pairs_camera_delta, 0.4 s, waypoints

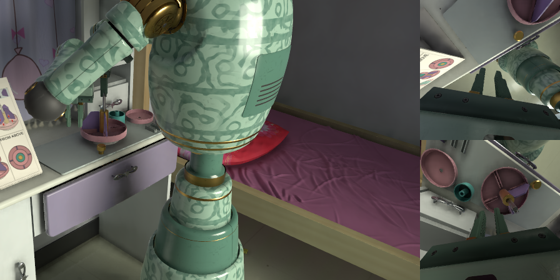R -372 -168 1623, -10 89 44, 11 45 -89, 20. L -406 -53 1387, -10 90 43, 98 2 18, 22. Base. Camera 752, 11 -90 -43

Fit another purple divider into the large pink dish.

R: position x=+116 y=+11 z=+71 rotation rx=-2.5 ry=+22.4 rz=+10.9 | L: position x=+1 y=+0 z=+0 rotation rx=+0.0 ry=+0.0 rz=+0.1 | base forward=+0 left=+0 turn_left=+0.0
